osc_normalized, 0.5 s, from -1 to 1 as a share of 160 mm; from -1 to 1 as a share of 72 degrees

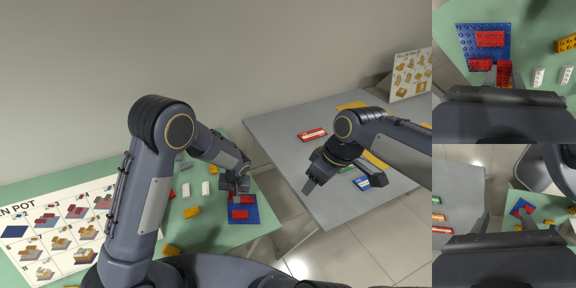R 346 -244 294, 0 0 -100, -65 76 0, 66. L 403 -22 70, 0 0 -100, 0 100 0, 30. Base. Camera 51 7 759, 67 7 -74, 10 -99 0

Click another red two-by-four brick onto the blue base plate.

[0.002, 0.000, -0.001, 0.000, 0.000, 0.000, -0.20, -0.120, -0.091, -0.077, -0.004, -0.003, 0.059, 1.00, 0.000, 0.000, 0.000]
